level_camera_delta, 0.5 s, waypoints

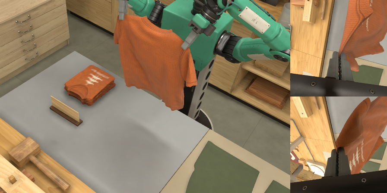R -36 674 1082, -1 87 -50, 52 43 74, 3. L 196 670 915, -47 86 -18, 52 44 73, 3. Base. Camera 1304, 6 72 70, 100 -8 0

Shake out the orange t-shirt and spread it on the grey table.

R516616523521500485497 L516617523521500485502 B500500500
